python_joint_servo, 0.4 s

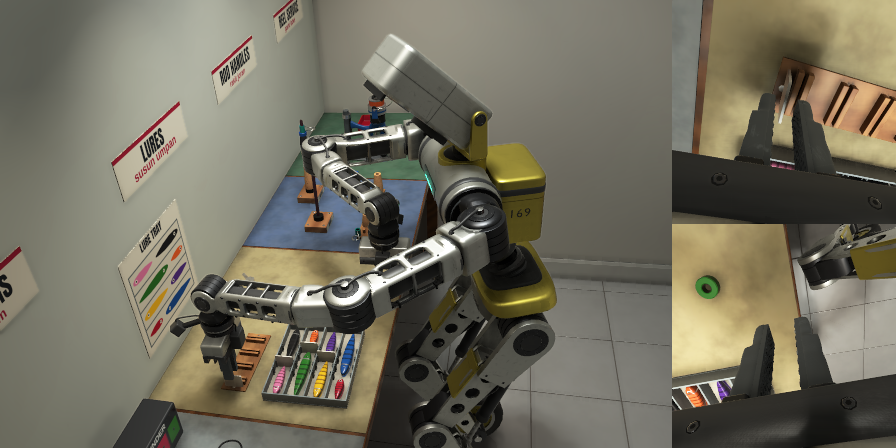R joints 89 2 -94 121 -93 87 44, 225 49 90, -1 0 -100, -96 26 0, 19. L joints 81 26 -85 52 -97 86 12, 589 230 53, 0 0 -100, -24 -97 0, 16. Torso joints 350. Base. Camera 337 1238 1033, -1 -84 -54, -99 7 -10
right.servo_j([1.550, 0.029, -1.646, 2.104, -1.620, 1.517, 0.772])
right.gripper.move(0.019)
left.servo_j([1.418, 0.461, -1.480, 0.914, -1.693, 1.507, 0.207])
left.gripper.move(0.016)
torso.move(0.350)
base.move(0.000, 0.000, 0.000)

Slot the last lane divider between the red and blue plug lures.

left.servo_j([1.390, 0.453, -1.486, 0.895, -1.701, 1.476, 0.199])
